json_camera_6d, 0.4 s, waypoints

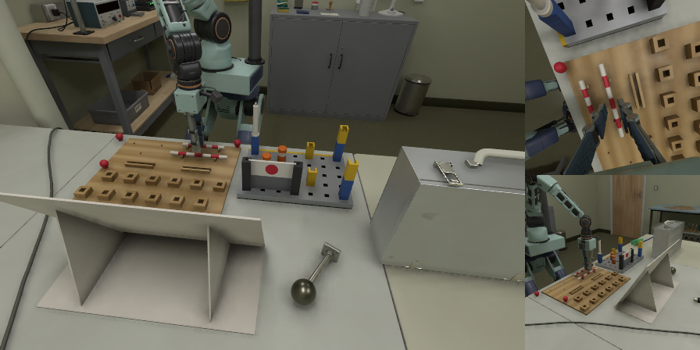R -204 -102 852, -3 78 63, -12 62 -77, 26. Base. Camera 533, 3 -78 -63
{"arm": {"position": [-0.204, -0.102, 0.852], "rotation": [0.992, 0.101, -0.070, -0.118, 0.622, -0.774], "gripper": 0.026}, "base": [0.000, 0.000, 0.000]}

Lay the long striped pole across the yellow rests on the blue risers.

{"arm": {"position": [-0.205, -0.100, 0.854], "rotation": [0.992, 0.102, -0.070, -0.118, 0.620, -0.775], "gripper": 0.026}, "base": [0.000, 0.000, 0.000]}
